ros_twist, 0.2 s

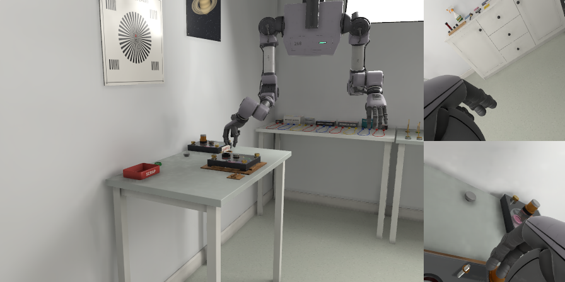R 331 -352 95, -1 -2 -100, -59 -81 2, 33, tips 15 23 124, 23 71 125, 5 71 125, -11 40 66, -27 37 59. L 310 280 215, 0 0 -100, -100 0 0, 96, tips 15 12 123, 26 -105 124, 5 -107 125, -16 -106 122, -40 -102 103. Base. Camera 1988 87 434, -93 -30 -19, -31 95 0

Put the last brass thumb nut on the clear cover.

right_twist: {linear: {x: -0.050, y: -0.026, z: 0.008}, angular: {x: 0.00, y: 0.00, z: 1.51}}
right_gripper: {position: 0.033}
right_thumb: {thumb_x: 0.000, thumb_y: 0.000, thumb_z: 0.000}
right_index: {index_x: 0.000, index_y: 0.000, index_z: 0.000}
right_middle: {middle_x: 0.000, middle_y: 0.000, middle_z: 0.000}
right_ring: {ring_x: 0.000, ring_y: 0.000, ring_z: 0.000}
right_little: {little_x: 0.000, little_y: 0.000, little_z: 0.000}
left_twist: {linear: {x: 0.000, y: 0.000, z: 0.000}, angular: {x: 0.00, y: 0.00, z: 0.00}}
left_gripper: {position: 0.096}
left_thumb: {thumb_x: 0.000, thumb_y: 0.000, thumb_z: 0.000}
left_index: {index_x: 0.000, index_y: 0.000, index_z: 0.000}
left_middle: {middle_x: 0.000, middle_y: 0.000, middle_z: 0.000}
left_ring: {ring_x: 0.000, ring_y: 0.000, ring_z: 0.000}
left_little: {little_x: 0.000, little_y: 0.000, little_z: 0.000}
cmd_vel: {linear: {x: -0.002, y: -0.001}, angular: {z: 0.00}}
